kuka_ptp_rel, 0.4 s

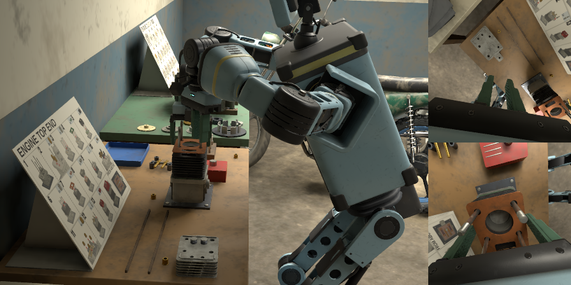R joints 128 14 -102 102 100 -79 -4, 441 -7 184, 0 0 -100, -100 1 0, 99. L joints 141 70 -91 122 -71 103 91, 389 333 315, 1 0 -100, 60 -80 1, 24. Torso joints 411. Base. Camera 292 1693 760, 4 -95 -32, -100 -6 3

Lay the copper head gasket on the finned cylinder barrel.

R: PTP_REL {A1 -0.68, A2 -0.06, A3 -0.33, A4 0.05, A5 -0.79, A6 0.40, A7 -0.32}
R: GRIP(79.8)
